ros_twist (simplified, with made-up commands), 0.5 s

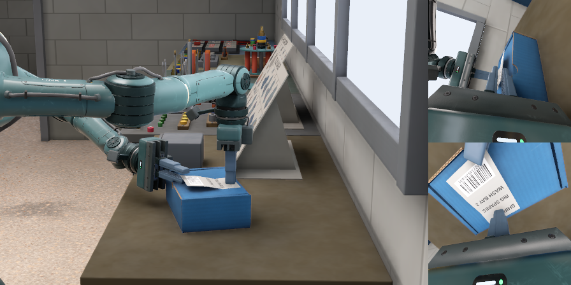R 584 -42 883, 0 1 -100, 33 94 1, 0. L 485 -14 887, 56 -83 -6, -8 2 -100, 10. Base. Camera 253 -1442 1305, 20 95 -23, 98 -21 0

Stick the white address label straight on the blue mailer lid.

right_twist: {linear: {x: 0.000, y: 0.000, z: 0.000}, angular: {x: 0.00, y: 0.00, z: 0.00}}
right_gripper: {position: 0.004}
left_twist: {linear: {x: -0.045, y: -0.003, z: 0.006}, angular: {x: 0.00, y: 0.00, z: 0.00}}
left_gripper: {position: 0.010}
cmd_vel: {linear: {x: 0.000, y: 0.000}, angular: {z: 0.000}}
